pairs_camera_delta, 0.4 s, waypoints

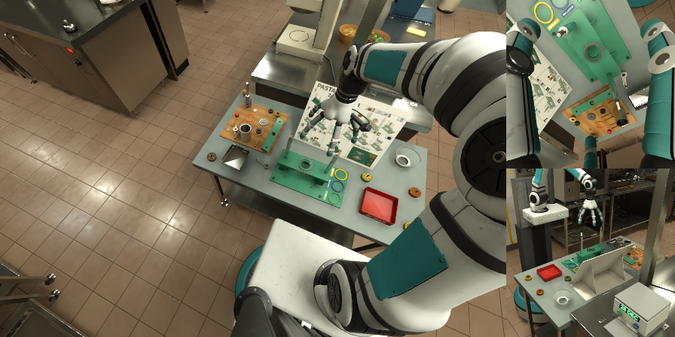R 255 -128 685, 0 48 88, -91 -36 20, 158, tips 0 -89 147, 85 -28 147, 52 72 147, -52 72 147, -85 -28 147. Base. Camera 890, 0 -47 -88

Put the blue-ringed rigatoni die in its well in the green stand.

position x=-40 y=-14 z=-4 rotation rx=+0.2 ry=+0.0 rz=+0.0 grip=-25 thumb thumb_x=+0 thumb_y=+14 thumb_z=+0 index index_x=-16 index_y=+5 index_z=+0 middle middle_x=-9 middle_y=-14 middle_z=+0 ring ring_x=+9 ring_y=-14 ring_z=+0 little little_x=+15 little_y=+5 little_z=+0 | base forward=+0 left=+0 turn_left=+0.0
